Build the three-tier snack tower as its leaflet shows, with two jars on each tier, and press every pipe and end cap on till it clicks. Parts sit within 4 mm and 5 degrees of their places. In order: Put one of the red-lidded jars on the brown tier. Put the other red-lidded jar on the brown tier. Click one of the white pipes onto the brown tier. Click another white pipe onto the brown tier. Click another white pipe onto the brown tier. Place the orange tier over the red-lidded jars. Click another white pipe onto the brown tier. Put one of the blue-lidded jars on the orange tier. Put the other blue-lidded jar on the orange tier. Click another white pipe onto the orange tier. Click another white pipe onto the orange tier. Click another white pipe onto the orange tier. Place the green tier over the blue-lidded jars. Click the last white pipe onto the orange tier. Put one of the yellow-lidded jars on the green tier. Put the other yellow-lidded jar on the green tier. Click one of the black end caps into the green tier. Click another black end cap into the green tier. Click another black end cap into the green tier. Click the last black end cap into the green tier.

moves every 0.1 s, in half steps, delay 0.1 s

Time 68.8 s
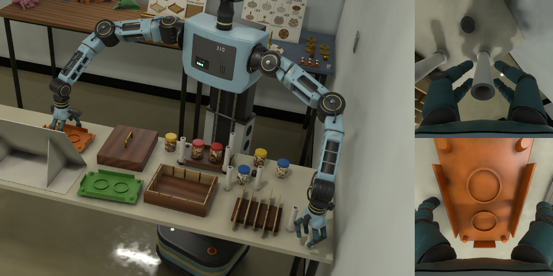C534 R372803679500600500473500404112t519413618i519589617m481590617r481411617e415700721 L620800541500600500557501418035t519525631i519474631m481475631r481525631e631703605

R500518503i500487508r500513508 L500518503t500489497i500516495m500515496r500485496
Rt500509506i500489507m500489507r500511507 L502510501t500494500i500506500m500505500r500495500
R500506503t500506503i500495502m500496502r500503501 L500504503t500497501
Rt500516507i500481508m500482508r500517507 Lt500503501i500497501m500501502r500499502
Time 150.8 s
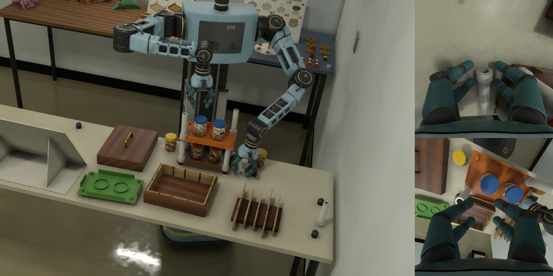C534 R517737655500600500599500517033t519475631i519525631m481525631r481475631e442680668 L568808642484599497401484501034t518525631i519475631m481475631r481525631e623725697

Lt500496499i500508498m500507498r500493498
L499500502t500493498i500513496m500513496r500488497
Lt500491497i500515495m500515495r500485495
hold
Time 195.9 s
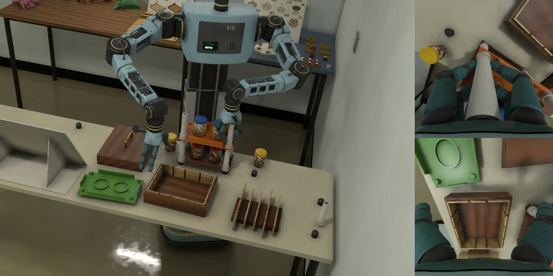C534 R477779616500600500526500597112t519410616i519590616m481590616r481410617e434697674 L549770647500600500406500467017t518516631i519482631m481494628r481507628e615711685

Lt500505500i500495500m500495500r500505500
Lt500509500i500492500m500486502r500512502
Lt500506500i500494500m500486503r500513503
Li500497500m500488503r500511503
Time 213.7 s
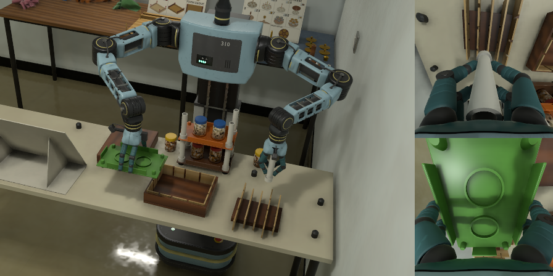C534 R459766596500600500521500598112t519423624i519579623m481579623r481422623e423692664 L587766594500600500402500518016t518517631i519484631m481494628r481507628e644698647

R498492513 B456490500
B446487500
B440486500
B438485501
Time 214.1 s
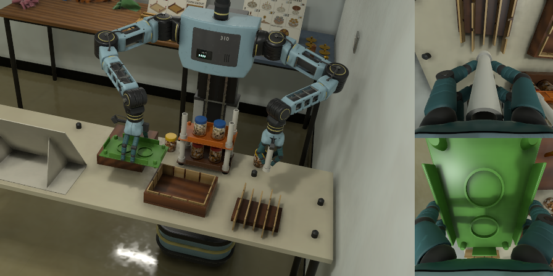C534 R459766613500600499521501598112t518423624i519579623m481579623r481422623e422692680 L586765612500600500402500518016t518517631i519484631m481494628r481507628e644697662

B439486501
B443486500
B451488500
B461490500
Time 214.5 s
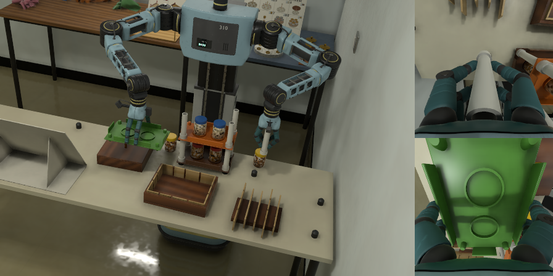C534 R458766640500600499521501598112t518423624i519579623m481579623r481422623e422692705 L586765638500600500402500518016t518517631i519484631m481494628r481507628e643698688

B474494500
B488497500
hold
hold
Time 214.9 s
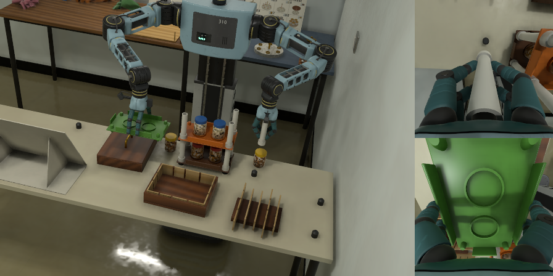C534 R457766653500600499521501598112t518423624i519579623m481579623r481422623e422693717 L585765651500600499402500518016t518517631i519484631m481494628r481507628e642698700

hold
hold
hold
hold
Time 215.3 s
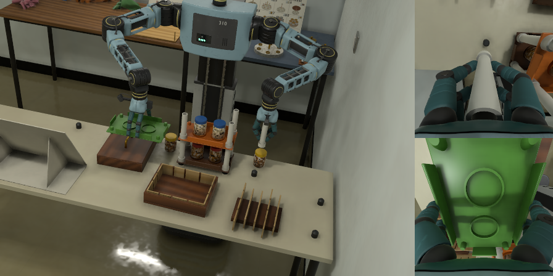C534 R458766651500600499521501598112t518423624i519579623m481579623r481422623e421692717 L585765650500600500402500518016t518517631i519484631m481494628r481507628e643698700

hold
hold
L500484500
L500464503
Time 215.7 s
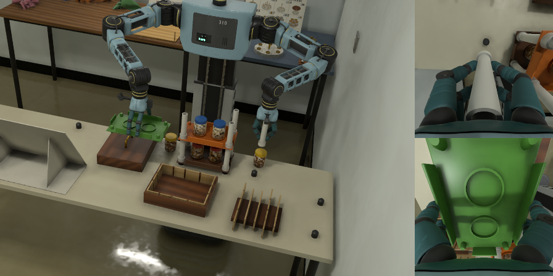C534 R458766651500600499521501598112t518423624i519579623m481579623r481422623e422692717 L585765650500600500402500518016t518517631i519484631m481494628r481507628e643698700

L498434506
R499496504 L494412508
L480394511
L460388519
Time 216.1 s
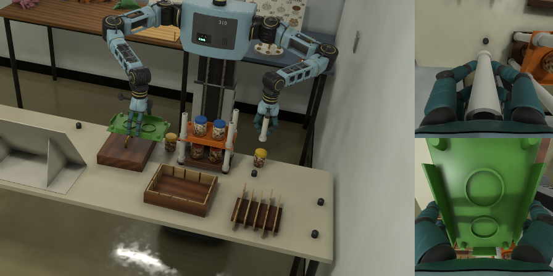C534 R458766651500600499521501598112t518423624i519579623m481579623r481422623e422692717 L585757650500600499402500518016t518517631i519484631m481494628r481507628e644695700

L434398532
L410416542
L391440551
L382460554
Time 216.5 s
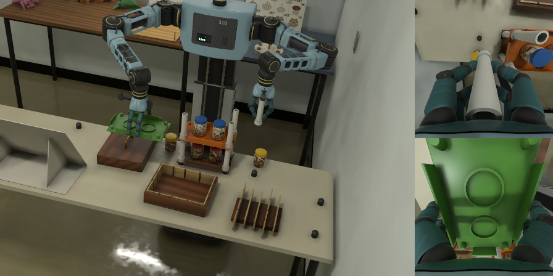C534 R458766651500600499521501598112t518423624i519579623m481579623r481422623e422692717 L576740654500600499402500518016t518517631i519484631m481494628r481507628e640693696

Ri500461511 L378478556e422506431
L377488558e413502432
L378500559e407508437
L378508559e396512442
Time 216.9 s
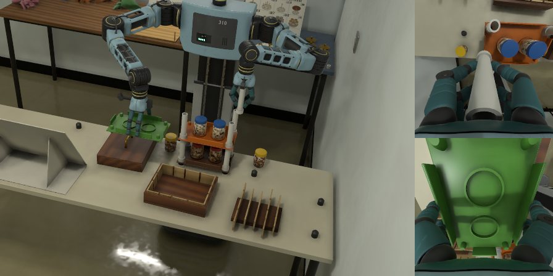C534 R457766651500600499521501598112t518423624i519579623m481579623r481422623e422692717 L556735662500600499402500518016t518517631i519484631m481494628r481507628e628694684

L378518559
L379526557
L381536556
L384546553
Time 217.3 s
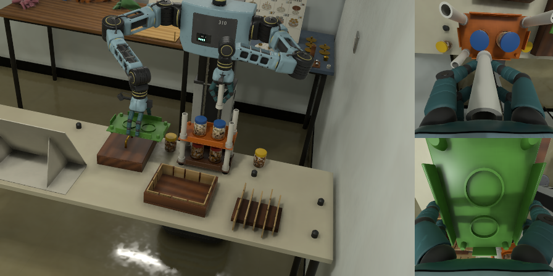C534 R457766651500600499521501598112t518423624i519579623m481579623r481422623e422692717 L536737671501600500402501518016t518517631i519484631m481494628r481507628e611696675

L393562552
L404576547
L424588539500500503500
L445592530
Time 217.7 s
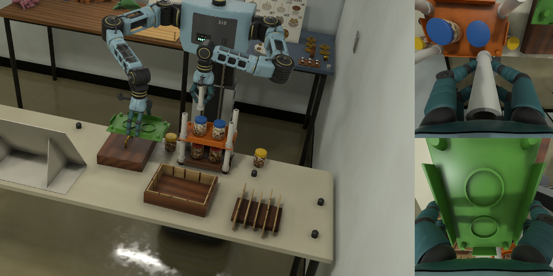C534 R457766651500600499521501598112t518423624i519579623m481579623r481422623e422692717 L516749680501600500402501518016t518517631i519484631m481494628r481507628e589702672

L467582519
L486564510
L495540504
L502520501
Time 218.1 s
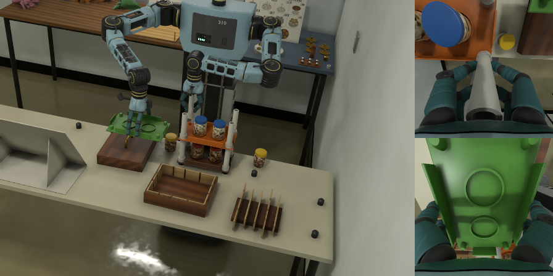C534 R457766651500600499521501598112t518423624i519579623m481579623r481422623e422692717 L510760683501600500402501518016t518517631i519484631m481494628r481507628e585707674

hold
hold
hold
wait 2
L504500501
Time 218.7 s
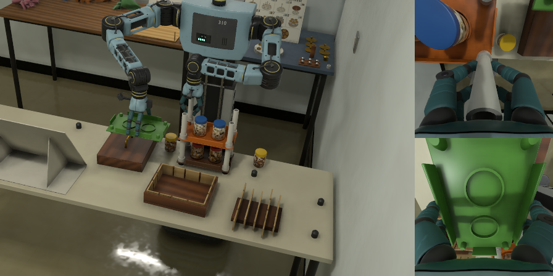C534 R457766651500600499521501598112t518423624i519579623m481579623r481422623e422692717 L509763683500600500402500518016t518517631i519484631m481494628r481507628e586708674

Rt500528509i500462511
hold
L503498502
L503498502
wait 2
L502502504498500499500
L501504506497500500500
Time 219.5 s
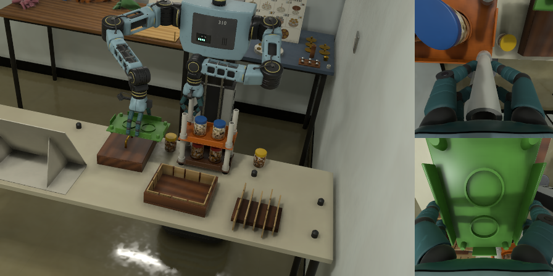C534 R457766651500600499521501598112t518423624i519579623m481579623r481422623e422692717 L510763683500600500402500518016t518517631i519484631m481494628r481507628e586708674

L501510506
L502516504
L503520502
L503520502
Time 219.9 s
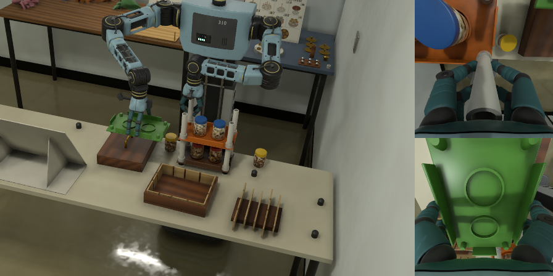C534 R457766651500600499521501598112t518423624i519579623m481579623r481422623e422692717 L510765683500600499402500518016t518517631i519484631m481494628r481507628e586709674

L502514501
hold
hold
hold
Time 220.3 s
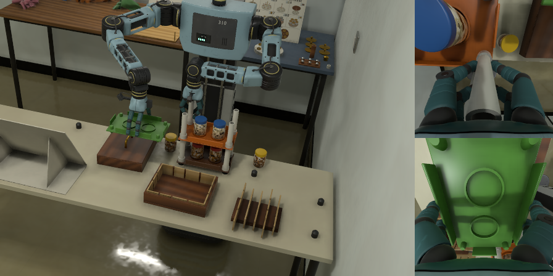C534 R457766651500600499521501598112t518423624i519579623m481579623r481422623e422692717 L510767683500600499402500518016t518517631i519484631m481494628r481507628e586710675

hold
L503510502
L503522502
L503528502
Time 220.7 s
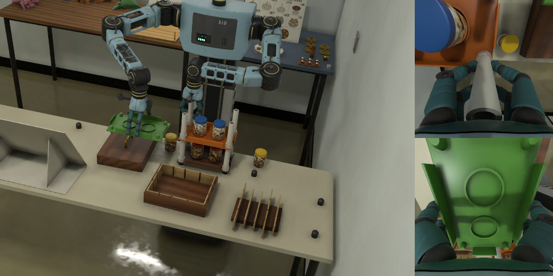C534 R457766651500600499521501598112t518423624i519579623m481579623r481422623e422692717 L510769683500600499402500518016t518517631i519484631m481494628r481507628e586710675

L503526502
L502522501
hold
L503516500501500498500
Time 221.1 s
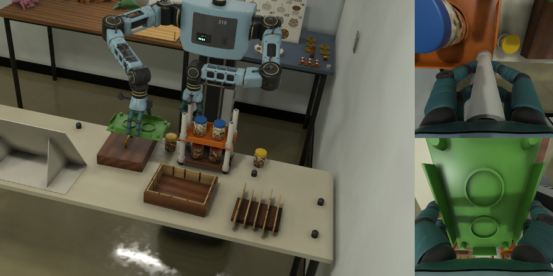C534 R457766652500600499521501598112t518423624i519579623m481579623r481422623e422692717 L510770684499600498402500518015t518516631i519485630m481494628r481507628e586711675

hold
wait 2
L503506500
L503496500
L503488500
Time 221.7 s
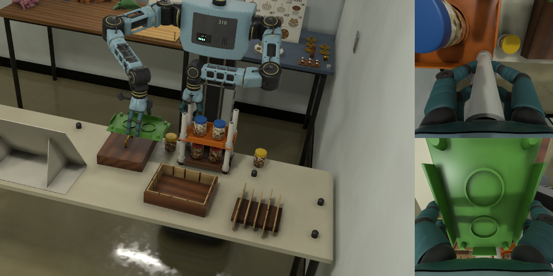C534 R457766652500600499521501598112t518423624i519579623m481579623r481422623e422693717 L510770684500600498402500518015t518516631i519485630m481494628r481507628e585711675

L503482500
hold
L503486502
hold
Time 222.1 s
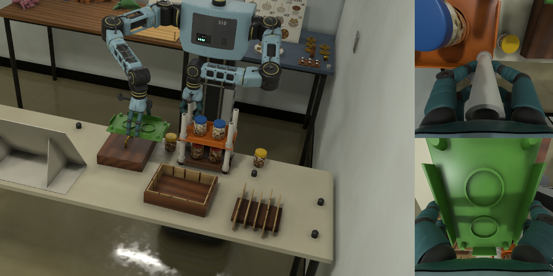C534 R457766651500600499521501598112t518423624i519579623m481579623r481422623e421692717 L510768683500600499402500518016t518517631i519485631m481494628r481507628e586710675

hold
hold
hold
L503508502
L503516502t500493498i500511496m500503499r500497499
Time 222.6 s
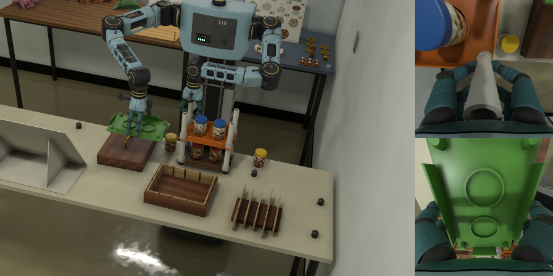C534 R457766651500600499521501598112t518423624i519579623m481579623r481422623e421692717 L510768683500600499402500518016t518516631i519485631m481494628r481507628e586710675

L503516502t500498500i500504499m500501500r500499500
Lt500501500i500499500m500499500r500501500
Lt500503500i500496500m500497500r500503500
Lt500505500i500495500m500495500r500505500
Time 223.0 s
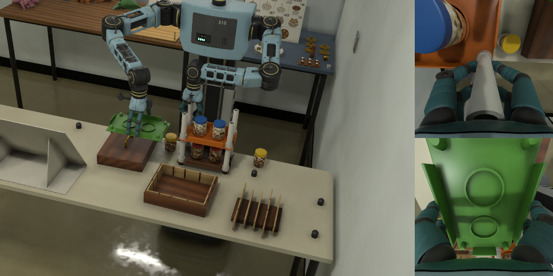C534 R457766652500600499521501598112t518423624i519579623m481579623r481422623e422692717 L510770684500600499402500518018t518518631i519484631m481493628r481508628e586711675

L502502501t500509500i500491500m500486502r500513502
Lt500506499i500493500m500486502r500513502
Rt501529509i500463511r500529509 Lt500502499i500496500m500488502r500511502
Lt500499500r500507502
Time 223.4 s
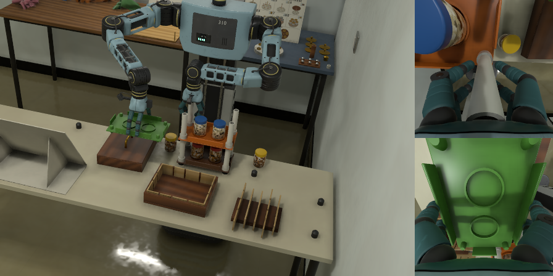C534 R457766651500600499521501598112t519423624i519579623m481579623r481422623e422692717 L510770684500600498402501518034t518526631i519475631m481479630r481521630e585711675

Lm500496501
hold
L502498501
L502492501r500501500
L502478501
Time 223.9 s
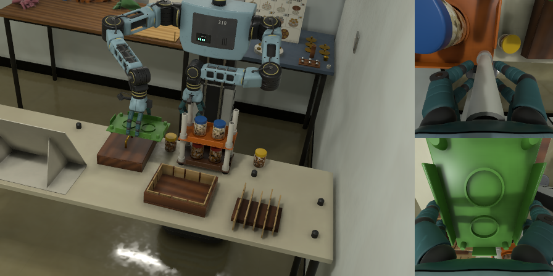C534 R457766651500600499521501598112t519423624i519579623m481579623r481422623e422692717 L510770683500600499402500518033t518525631i519475631m481476631r481524631e585710675

L502462501
L503436502m500499500
R502494504 L503412502
R502482504 L502388504
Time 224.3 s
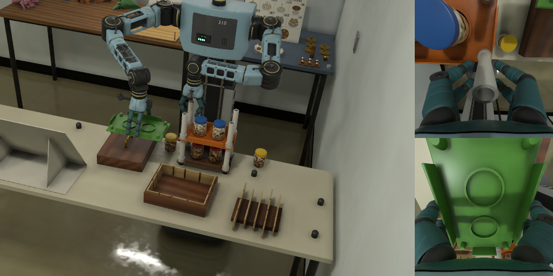C534 R457766651500600499521501598112t519423624i519579623m481579623r481422623e422692717 L510761683500600499402500518033t518525631i519475631m481475631r481525631e586707674

R503466502 L505376503
R503438502 L523378509e508434486
R506416502 L547390516t500506500i500494500m500494500r500506500e534428487
R517396504 L580416522t500510500i500490500m500490500r500510500e566438493
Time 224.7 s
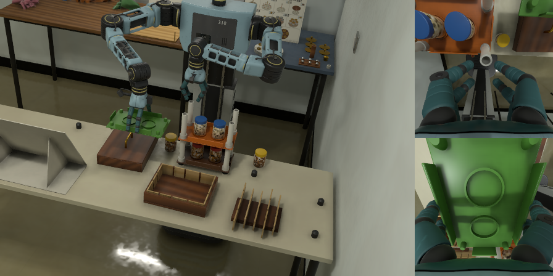C534 R457760652500600499521501598112t519423624i519579623m481579623r481422623e421691718 L511744684500600498402500518033t518525631i519475631m481475631r481525631e586700672

R534386504 L609444522501496498500e601446502
R559390507 L628470519501494498500i500494500e619464515
R581402510 L637486510501492498500e639478529
R600420514 L639498500503492500500
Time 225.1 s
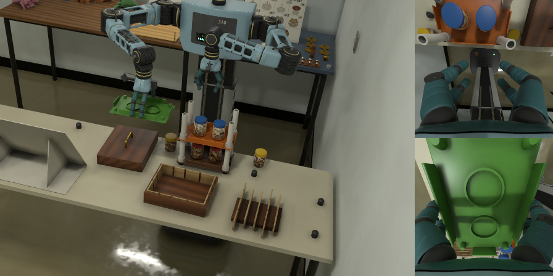C534 R463742652500600499521501598112t519423624i519579623m481579623r481422623e421684718 L528734687499600498401500516052t518534631i519466631m481466631r481534631e600690672

R612436515 L638504491504492498500
R621452516 L636512480502492497500
R622464517 L634516472502490497500
R625472517501500498500e567484454 L630522461501490498500
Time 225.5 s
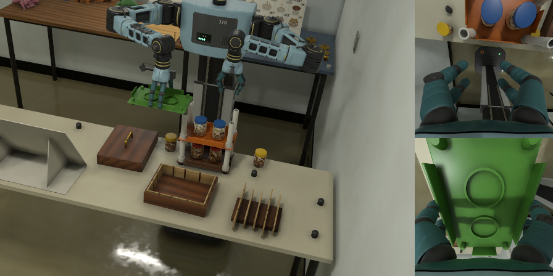C534 R484732654499600499521501598112t519423624i519579623m481579623r481422623e430679710 L553735684499600499401499510053t518535631i519465631m481465631r481535631e629690685

R627480518e574486454 L625530453501490498500
R627488518e581490454 L618538443500492497500
R627496518e587494456 L610546438500492497500
R624506518t499529509e589500460 L600556431500492497500
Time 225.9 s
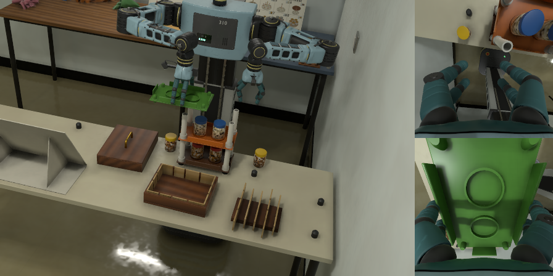C534 R502729657499600500521500598112t519423624i519579623m481579623r481422623e439677704 L571740677499600500400499506053t518535631i519465631m481465631r481535631e642690698

R622514517e590504465 L591568429500490497500
R612526518e587514470 L575584435498490499500
R597536514e577518478 L559600444498490499500
R568542511e554520486 L536616462498492499500
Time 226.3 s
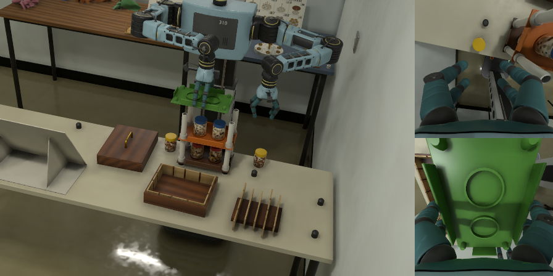C534 R522732659499600500521500598112t519423624i519579623m481579623r481422623e454677698 L585752665499600500400499501053t518535631i519465631m481465631r481535631e648690707

R540540509 L520624478498492499500
R515528506 L506624492498492499500
L500616500498492499500
L498594503498492499500
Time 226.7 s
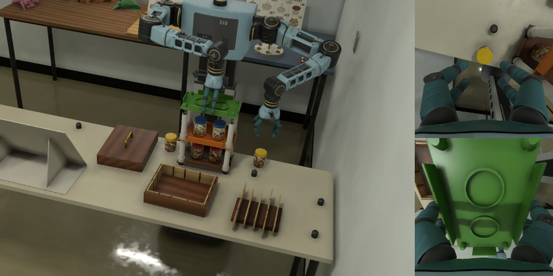C534 R530739660500600500521500598112t519423624i519579623m481579623r481422623e461680696 L589774661500600501400500495053t518535631i519465631m481465631r481535631e646696705

L499570504497494500500
L498542503497496500500
hold
hold
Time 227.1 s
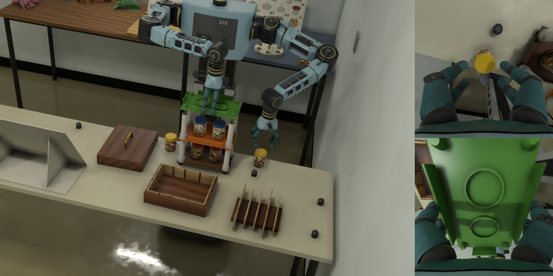C534 R530739660500600500521500598112t519423624i519579623m481579623r481422623e461680696 L589783661500600501400500492053t518535631i519465631m481465631r481535631e645699704

L498500503
hold
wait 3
L495498504
hold
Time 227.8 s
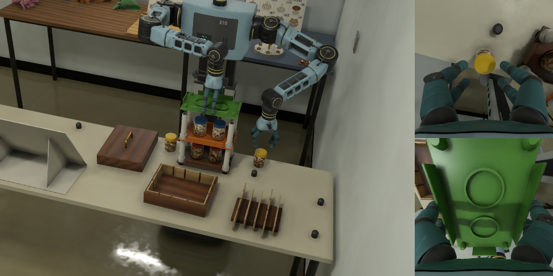C534 R530739660500600500521500598112t519423624i519579623m481579623r481422623e461680696 L589784661500600500400500492053t518535631i519465631m481465631r481535631e645699704

hold
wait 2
L498506503
L497516505
L497532505
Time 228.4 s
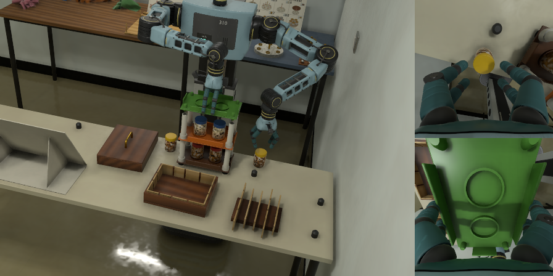C534 R530739660500600500521500598112t519423624i519579623m481579623r481422623e461680696 L588784661500600500400500492053t518535631i519465631m481465631r481535631e645699704

L497544505
L498552503
L499554502
Ri500464510 L499546502
